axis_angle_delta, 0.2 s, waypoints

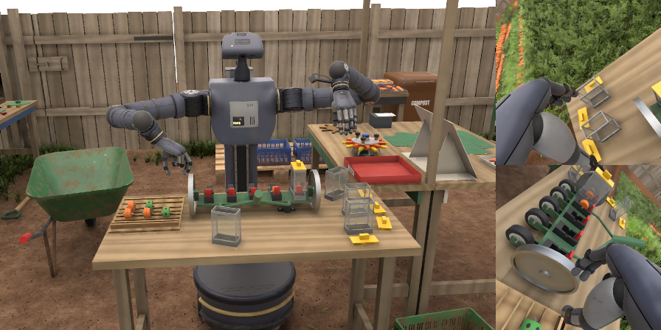R 486 -284 179, 1 1 -100, 4 100 1, 43, tips 15 17 124, 24 75 125, 7 76 125, -10 40 66, -22 39 60. L 466 321 315, 0 0 -100, -100 4 0, 96, tips 15 12 123, 21 -106 124, 4 -106 125, -13 -107 122, -28 -104 102. Base. Camera 2091 -179 750, -94 9 -33, 10 99 -1

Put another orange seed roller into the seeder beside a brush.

right position: 0.2 -4.4 -2.4; rotation: -0.90 0.41 0.15 0.3; gripper: 4.3; thumb: 0.0 0.0 0.0; middle: 0.0 0.0 0.0; ring: 0.0 0.0 0.0; little: 0.0 0.0 0.0
base: 0.0 0.0 0.0
